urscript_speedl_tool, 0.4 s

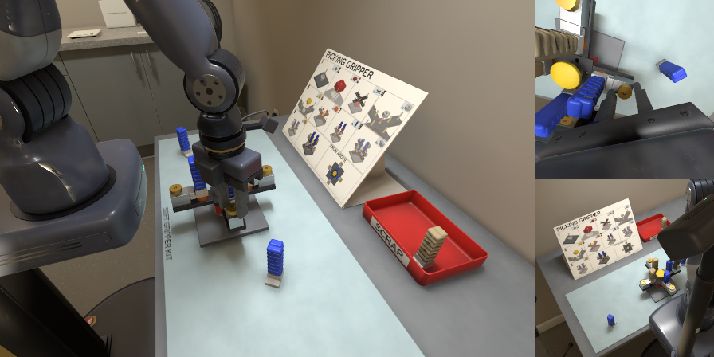R -71 340 368, 0 100 0, 79 0 -61, 33. Base. Camera 466, -2 61 80, 100 3 0

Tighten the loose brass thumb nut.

speedl(in_tool([0.000, 0.001, 0.000, 0.00, 0.00, -1.96]), a=5)
rq_move(178)
set_base([0.000, 0.000, 0.000])
